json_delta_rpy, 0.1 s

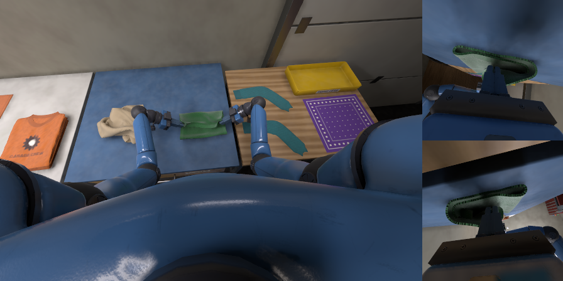R 503 -116 843, -3 78 -62, -100 -1 4, 3. L 510 128 843, -3 -78 -62, 100 -1 -3, 4. Base. Head -6 67. Camera 88 -6 1570, 38 -4 -92, -11 -99 0

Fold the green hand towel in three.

{"right": {"position": {"x": 1.8, "y": -0.7, "z": -1.0}, "grip": 0.00}, "left": {"position": {"x": 0.6, "y": 0.5, "z": -1.0}, "grip": 0.07}}
